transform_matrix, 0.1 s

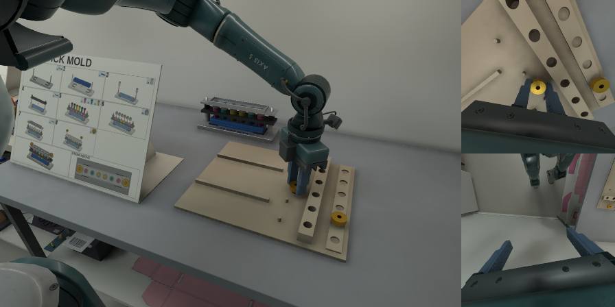R 317 -153 492, 0 0 -100, 0 100 0, 110. L 351 457 30, 0 0 -100, 39 -92 0, 28. Base. Camera 246 -42 425, -7 84 -54, 100 8 0
right matrix: -1.000 0.000 0.000 0.317 0.000 1.000 0.001 -0.153 0.000 0.001 -1.000 0.492; gripper: 0.110
left matrix: 0.919 0.395 -0.002 0.351 0.395 -0.919 0.002 0.457 -0.001 -0.003 -1.000 0.030; gripper: 0.028
base: 0.000 0.000 0.000

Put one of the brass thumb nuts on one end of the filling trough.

left matrix: 0.919 0.394 -0.002 0.351 0.394 -0.919 0.002 0.457 -0.001 -0.003 -1.000 0.034; gripper: 0.017
